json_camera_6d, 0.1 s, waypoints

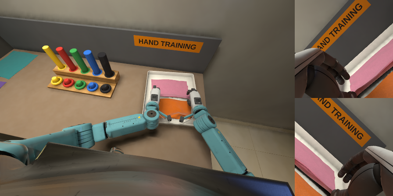R 246 -3 671, 5 -4 100, 8 -100 -4, 26, tips 15 26 124, 21 68 125, 4 67 126. L 51 -18 681, 5 -4 100, -7 100 4, 27, tips 15 -26 124, 21 -68 125, 4 -68 125. Base. Head 9 57. Camera 1412, 0 -54 -84
{"right": {"position": [0.246, -0.003, 0.671], "rotation": [-0.996, -0.079, 0.049, 0.077, -0.996, -0.040], "gripper": 0.026, "thumb": [0.015, 0.026, 0.124], "index": [0.021, 0.068, 0.125], "middle": [0.004, 0.067, 0.126]}, "left": {"position": [0.051, -0.018, 0.681], "rotation": [0.996, 0.076, -0.049, -0.074, 0.996, 0.040], "gripper": 0.027, "thumb": [0.015, -0.026, 0.124], "index": [0.021, -0.068, 0.125], "middle": [0.004, -0.068, 0.125]}, "base": [0.000, 0.000, 0.000], "head": [0.149, 1.001]}

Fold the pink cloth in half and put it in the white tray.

{"right": {"position": [0.248, 0.002, 0.633], "rotation": [-0.996, -0.081, 0.047, 0.084, -0.994, 0.066], "gripper": 0.059, "thumb": [0.015, 0.009, 0.124], "index": [0.021, 0.085, 0.126], "middle": [0.004, 0.085, 0.126]}, "left": {"position": [0.045, -0.014, 0.643], "rotation": [0.996, 0.077, -0.048, -0.080, 0.994, -0.072], "gripper": 0.061, "thumb": [0.015, -0.006, 0.124], "index": [0.021, -0.088, 0.125], "middle": [0.004, -0.088, 0.125]}, "base": [0.000, 0.000, 0.000], "head": [0.147, 1.001]}
